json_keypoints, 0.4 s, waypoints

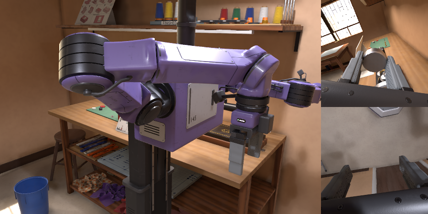R 370 -210 1153, 0 0 -100, 0 100 0, 94. L 150 621 1154, -100 1 0, 1 87 -50, 45. Base. Camera 569 -765 1445, -61 74 -29, 77 63 1
{"right": {"points": [369.8, -210.4, 1273.0, 369.8, -267.5, 1153.1, 369.6, -153.5, 1153.0]}, "left": {"points": [270.1, 620.4, 1154.4, 150.3, 649.2, 1137.6, 149.9, 593.0, 1169.9]}, "base": [0.0, 0.0, 0.000]}

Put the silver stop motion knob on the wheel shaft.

{"right": {"points": [367.7, -210.6, 1273.9, 368.0, -267.7, 1153.9, 367.8, -153.7, 1153.8]}, "left": {"points": [268.5, 619.9, 1154.2, 148.7, 644.4, 1139.8, 148.3, 596.8, 1167.2]}, "base": [43.4, 0.0, 0.000]}
